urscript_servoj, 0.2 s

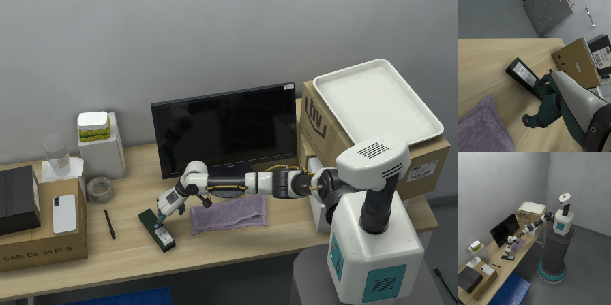R joints 13 43 70 59 -52 -48, 473 -537 39, 9 -19 -98, 91 41 0, 47, tips 15 5 123, 15 89 124, 7 43 74, -10 40 66, -22 39 59. Torso joints 382. Camera 458 814 1828, -10 -67 -74, -98 17 -3
servoj([0.2210, 0.7482, 1.2267, 1.0315, -0.9030, -0.8400])
rq_move(131)
set_thumb([0.015, 0.005, 0.123])
set_index([0.015, 0.089, 0.124])
set_middle([0.007, 0.043, 0.074])
set_ring([-0.010, 0.040, 0.066])
set_little([-0.022, 0.039, 0.059])
set_torso([0.382])

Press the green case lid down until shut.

servoj([0.2361, 0.7295, 1.1842, 1.0318, -0.8924, -0.8750])
rq_move(132)
set_index([0.015, 0.090, 0.124])
set_ring([-0.010, 0.041, 0.065])
set_little([-0.021, 0.039, 0.059])
